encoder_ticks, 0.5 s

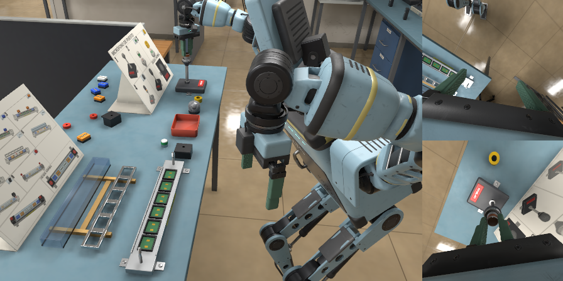R joints 48 112 -14 64 -72 100 -142, 324 -741 1037, 2 -1 -100, 93 38 1, 24. L joints 16 136 41 90 -45 103 -151, 440 345 1174, 0 0 -100, 0 100 0, 110. Torso joints 325. Base. Camera 679 820 1604, -25 -80 -55, -96 28 1
2591,3319,1889,2774,1228,3185,432,24,2229,3595,2516,3072,1535,3218,331,110,325,0,0,2048

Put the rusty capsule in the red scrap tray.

2608,3386,1900,2907,1301,3189,554,14,2229,3595,2516,3072,1535,3218,330,110,325,0,0,2048
